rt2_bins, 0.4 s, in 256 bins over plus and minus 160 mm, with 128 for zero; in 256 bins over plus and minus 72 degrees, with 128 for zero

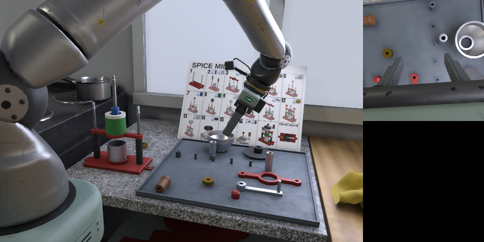R 546 -241 135, 0 46 -89, 100 -1 0, 73. Camera -289 -352 414, 91 27 -30, 29 -96 1

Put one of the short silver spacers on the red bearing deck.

0 141 56 116 128 128 128 86
